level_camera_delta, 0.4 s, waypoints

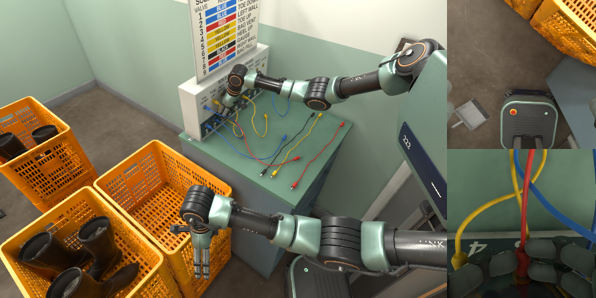R 0 750 945, -21 96 16, -60 0 -80, 6, tips 0 -12 130, 12 11 131, -12 12 132. L -66 736 309, 0 100 0, 7 0 100, 126, tips 0 75 145, 12 -74 147, -12 -74 147. Base. Camera 823, -1 72 69, 100 2 0

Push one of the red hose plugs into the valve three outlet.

R489500509500500500494t500519485i500483490m500482489 L500500500500500500500
